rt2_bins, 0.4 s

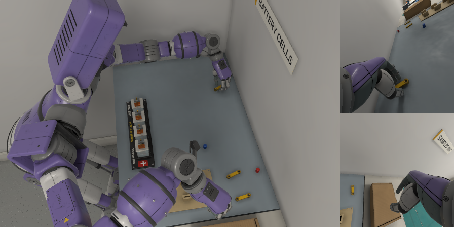R 534 -269 292, 0 0 -100, 91 -42 0, 19, tips 16 23 125, 15 70 125, 6 43 74, -10 40 66. L 568 416 20, 0 0 -100, -63 77 0, 25, tips 15 -27 124, 23 -67 125, 6 -67 125, -10 -40 66. Base. Camera 472 -580 1179, -9 57 -82, 99 10 -4

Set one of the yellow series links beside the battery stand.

0 128 128 128 128 128 128 206 128 128 128 128 128 128 128 128 128 128 128 128 128 128 124 128 128 128 197 128 125 128 128 129 128 128 130 128 128 128 128 128 128 128
